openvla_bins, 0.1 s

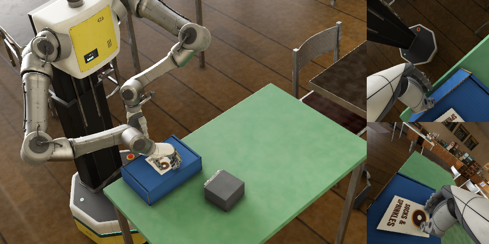R -67 173 1924, 8 72 69, 93 -31 22, 30, tips 15 28 134, 25 74 135, 6 74 135, -11 74 131. L -159 82 2034, 39 92 -11, 34 -25 -91, 19, tips 16 -33 134, 25 -68 135, 6 -69 135, -11 -67 132. Base. Camera 1536, -8 -72 -69

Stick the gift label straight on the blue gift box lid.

128 128 128 128 128 128 78 128 128 128 128 127 128 128 128 128 128 128 128 131 137 133 130 125 133 37 128 132 130 128 127 129 128 128 129 128 128 128 128 128 128
